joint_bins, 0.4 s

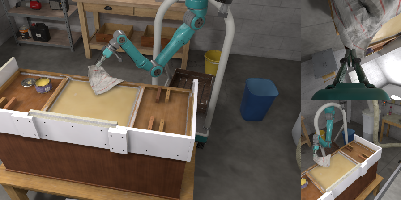R joints 48 36 111 -1 -104 33, 769 -525 1058, 44 -52 -73, 90 25 36, 2. Camera 2028 219 2016, -72 -22 -66, -31 95 2

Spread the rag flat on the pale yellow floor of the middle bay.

135 126 122 139 134 127 0
